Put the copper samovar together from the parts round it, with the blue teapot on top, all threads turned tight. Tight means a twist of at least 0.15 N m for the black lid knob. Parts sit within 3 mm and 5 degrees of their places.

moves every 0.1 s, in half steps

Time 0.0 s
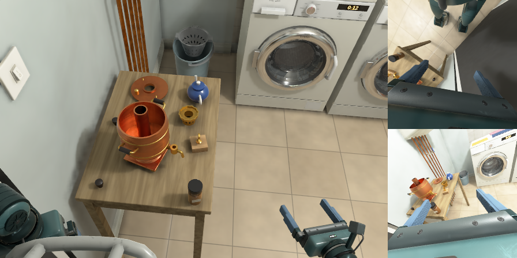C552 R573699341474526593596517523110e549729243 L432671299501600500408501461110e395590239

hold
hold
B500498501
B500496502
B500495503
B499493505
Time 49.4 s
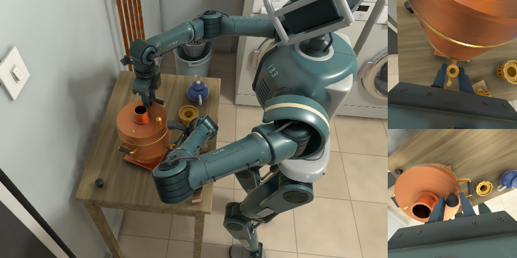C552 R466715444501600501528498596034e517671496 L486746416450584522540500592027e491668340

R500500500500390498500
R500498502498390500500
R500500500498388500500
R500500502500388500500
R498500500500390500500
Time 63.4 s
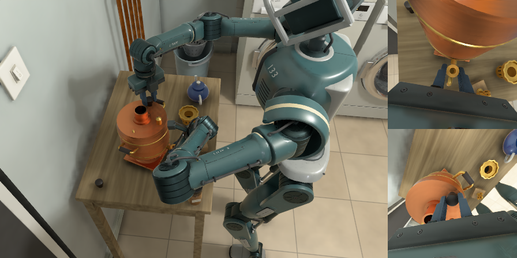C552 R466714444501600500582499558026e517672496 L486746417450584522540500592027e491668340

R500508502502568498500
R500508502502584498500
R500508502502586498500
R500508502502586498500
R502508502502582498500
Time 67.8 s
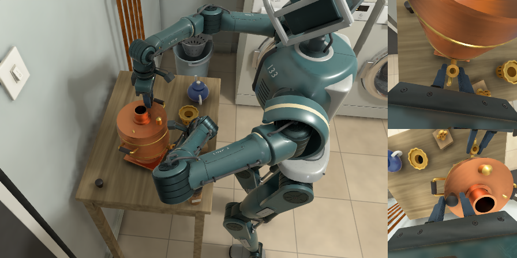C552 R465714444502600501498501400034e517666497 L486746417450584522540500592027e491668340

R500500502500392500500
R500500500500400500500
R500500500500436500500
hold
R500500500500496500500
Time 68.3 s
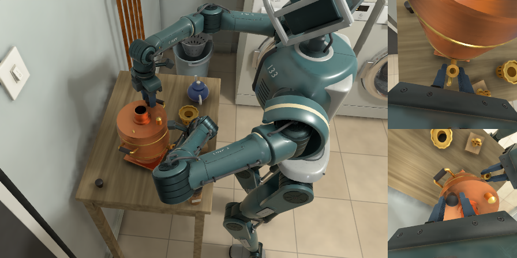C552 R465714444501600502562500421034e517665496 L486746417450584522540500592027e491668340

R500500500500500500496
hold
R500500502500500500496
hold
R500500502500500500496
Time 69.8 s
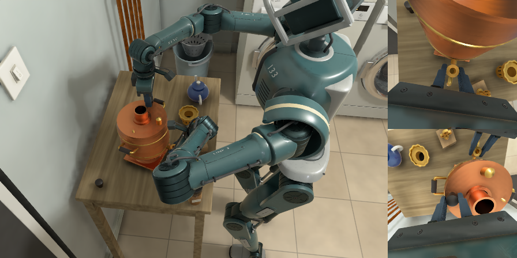C552 R465714444502600501496501400027e517665497 L486746417450584522540500592027e491668340

R500508500500532500500e502512502
R500508502502562500500e500512498
R500508502502574500500
R500508502502576502500
R500508502502576500500
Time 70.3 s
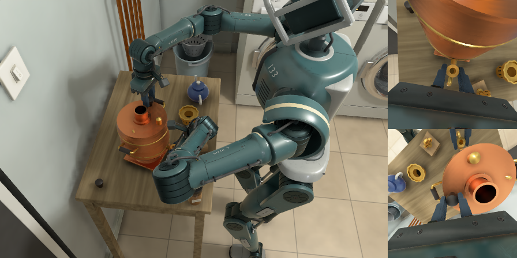C552 R465715444501600501447502415027e517667497 L486746417450584522540500592027e491668340

R500508502502570500500
R500508502502544500500
R500508500500516500500
hold
hold
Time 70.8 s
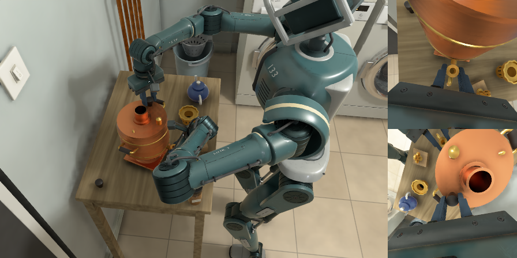C552 R465715444501600501422501438027e517667497 L486746417450584522540500592027e491668340

R500508502502540500500
R500508502502584500500
R500508502502600500500
R500508502502600500500
R500508502502602500500
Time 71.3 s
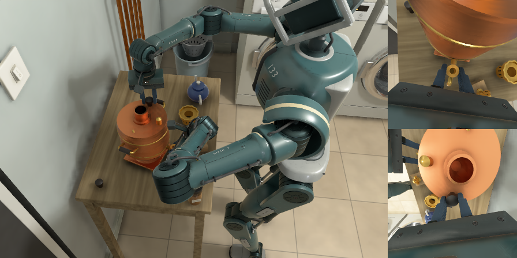C552 R465715444501600501400501501027e517667497 L486746417450584522540500592027e491668340

R500508502502602500500e502514500
R500508502502602500500e500518496
R500508502502602500500e500510498
R500508502502602500500e500510498
R500508502502602500500e500510498
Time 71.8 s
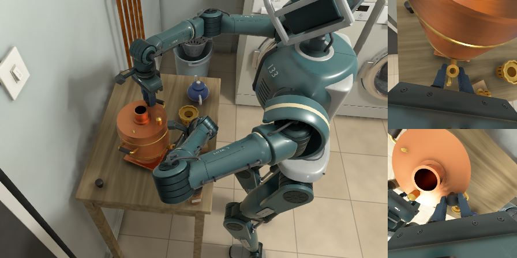C552 R466715444501600501443500582027e517670496 L486746417450584522540500592027e491668340

R500508502502602500500
R500508502502594500500
R500508502502560500500
hold
R500508502502504498500
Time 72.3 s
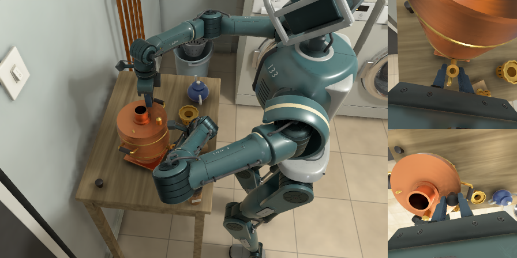C552 R466715444501600500504500600027e517671496 L486746417450584522540500592027e491668340

hold
hold
R500508502502530500500
R500508502502562500500
R500508502502574498500
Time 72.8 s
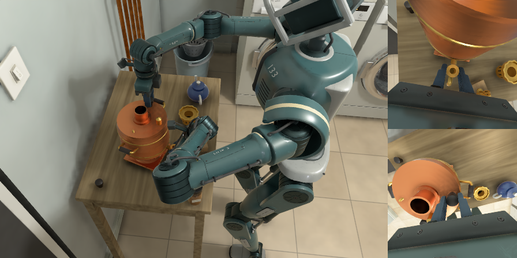C552 R466715444501600500527499596027e517671496 L486746417450584522540500592027e491668340

R500508502502576498500
R500508502502576500500
R500508502502570500500
R500508502502544498500
hold
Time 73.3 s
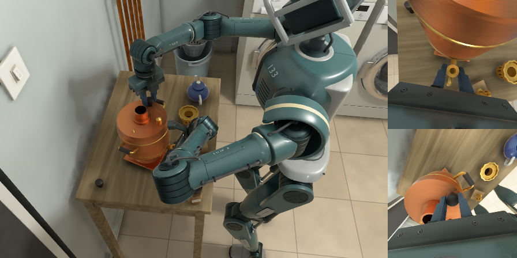C552 R466715444501600501578499563027e517672496 L486746417450584522540500592027e491668340

hold
hold
R500508502502536498500
R500508502502572498500
R500508502502586500500
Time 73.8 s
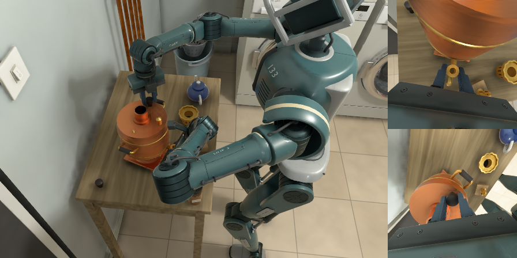C552 R466715444501600501592499540027e517673496 L486746417450584522540500592027e491668340

R500508502502586498500
R500508502502588498500e500518490
R500508502502582500500e500518492
R500508502502550498500
R500508502500518498500
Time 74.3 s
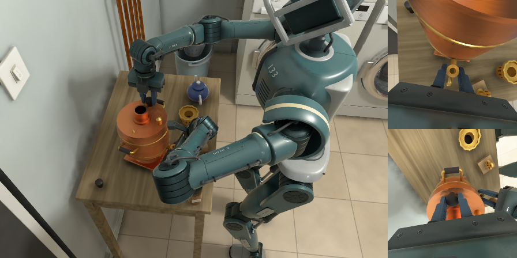C552 R465715444501600501596499471027e517675494 L486746417450584522540500592027e491668340

hold
hold
R500508502500498500510
R500508502500498500508
hold
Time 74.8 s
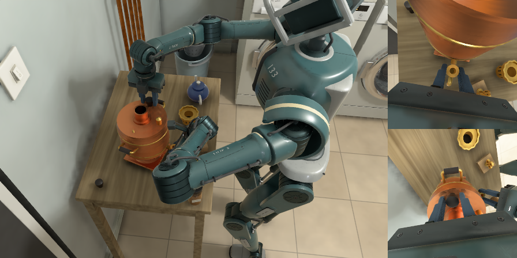C552 R465716444501600501595499470035e518676495 L486746417450584522540500592027e491668340

hold
R502500500500492500500
R502500500500456500500
R500500500500414500500
R500498500500396500500
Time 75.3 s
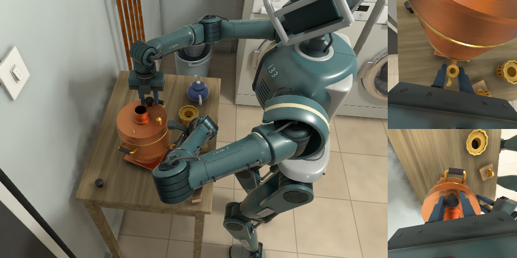C552 R466716444501600501600499502035e517675495 L486746417450584522540500592027e491668340

R500498502500392498500
R500500502500392498500
R500500500498392500500
R500500500498390500500
R500498502498392500500
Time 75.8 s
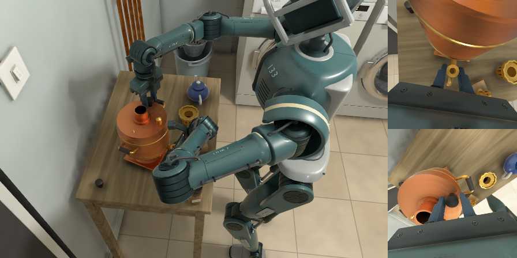C552 R466716444502600501551498586035e517672496 L486746417450584522540500592027e491668340

R500498502500392500500
R500500502500390500500
R500500500498392500500
R498500502498392500500
R498500502500394500500
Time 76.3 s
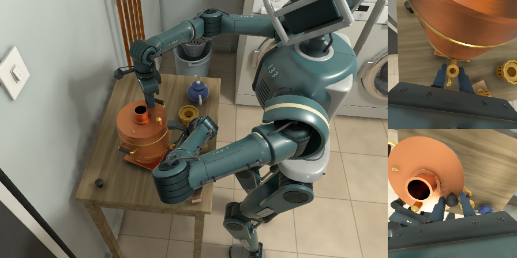C552 R466715445501600501454500589035e517669497 L486746417450584522540500592027e491668340

R500498500500392500500
R500498500500392498500
R500500500500390498500e500504496
R500500500498392500500
R500500500498390500500
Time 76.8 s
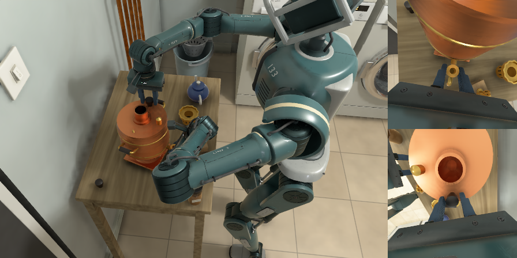C552 R465715444501600501400501507035e517669496 L486746417450584522540500592027e491668340

R498498502500392500500
R500500500500394498500
R500500500498392498500
R500500500498390500500
R500500500500392500500
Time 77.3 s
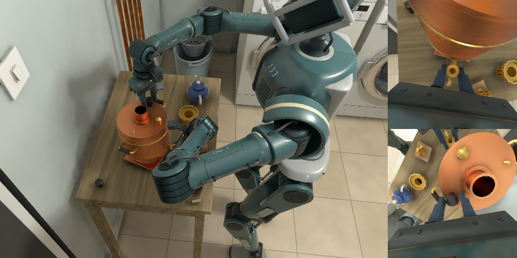C552 R465715445501600501441502419035e517667497 L486746417450584522540500592027e491668340

R500498500500392500500
R500498500498392500500
R500500500498390498500
R500500500500392498500
R500498500500400500500
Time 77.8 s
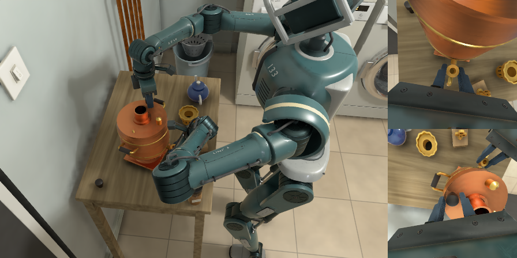C552 R465715444502600501537501407035e517665496 L486746417450584522540500592027e491668340

R502500500500436500500
R502500500500476500500
R500500500
R500500500500500500496
hold
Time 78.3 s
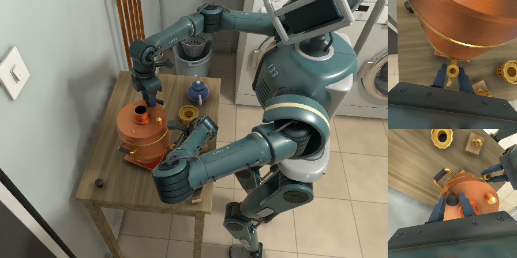C552 R465715444501600502562500422035e517665497 L486746417450584522540500592027e491668340

R500500500
R500500502500502500496
hold
R500500502500500500496
hold
